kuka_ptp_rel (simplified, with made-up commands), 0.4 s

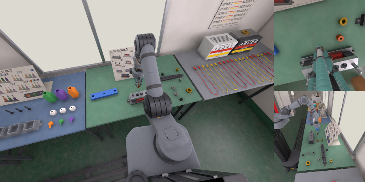R joints -16 12 57 98 -7 29 -41, 601 67 85, 0 0 -100, 60 -80 0, 24. Torso joints 872. Base. Head -8 57. Camera 10 159 893, 54 -7 -84, -13 -99 0

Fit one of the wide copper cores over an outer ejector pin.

PTP_REL {A1 -3.45, A2 2.08, A3 -13.52, A4 19.90, A5 2.02, A6 -7.37, A7 3.19}
GRIP(18.3)
